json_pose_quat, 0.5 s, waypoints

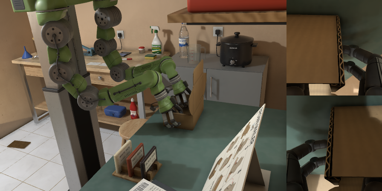R 538 -25 20, 48 -2 -88, -1 100 -2, 19, tips 19 -18 130, 18 17 130, -18 18 130, -18 -17 131. L 529 188 18, 46 2 -89, -2 100 1, 4, tips 18 10 129, 18 -10 130, -18 -10 130, -18 11 130. Base. Camera 911 -1050 672, -43 81 -41, 90 43 -9
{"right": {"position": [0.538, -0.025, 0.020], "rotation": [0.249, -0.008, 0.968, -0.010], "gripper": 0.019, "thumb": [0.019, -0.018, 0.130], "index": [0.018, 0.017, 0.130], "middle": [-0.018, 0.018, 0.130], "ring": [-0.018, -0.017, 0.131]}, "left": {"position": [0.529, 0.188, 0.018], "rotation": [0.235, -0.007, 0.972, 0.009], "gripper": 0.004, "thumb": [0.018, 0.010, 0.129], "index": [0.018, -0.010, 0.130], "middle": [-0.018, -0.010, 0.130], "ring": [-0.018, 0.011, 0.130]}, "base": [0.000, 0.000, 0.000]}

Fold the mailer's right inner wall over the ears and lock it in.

{"right": {"position": [0.553, -0.024, 0.017], "rotation": [0.306, 0.003, 0.952, -0.022], "middle": [-0.018, 0.018, 0.131]}, "left": {"position": [0.529, 0.187, 0.018], "rotation": [0.235, -0.006, 0.972, 0.010], "gripper": 0.000, "thumb": [0.018, 0.000, 0.122], "index": [0.018, 0.009, 0.116], "middle": [-0.018, 0.010, 0.116], "ring": [-0.018, -0.008, 0.116]}}
